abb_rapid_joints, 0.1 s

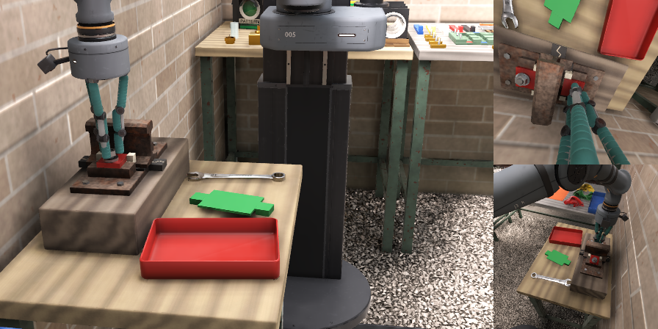R joints -1 42 66 49 -22 77 150, 598 -318 144, -1 0 -100, 53 85 0, 18. Torso joints 804. Base. Camera 1583 81 521, -92 -14 -37, -14 99 -1
MoveAbsJ [-1.5,41.6,65.8,49.4,-22.1,77.2,150.1], vmax, fine, tool0;
g_MoveTo 18.1;
Set_torso [804.2];
Set_base [0.0,0.0,0.0];

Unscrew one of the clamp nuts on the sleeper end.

MoveAbsJ [0.1,39.5,64.5,52.2,-21.6,75.3,133.4], vmax, fine, tool0;
g_MoveTo 12.2;
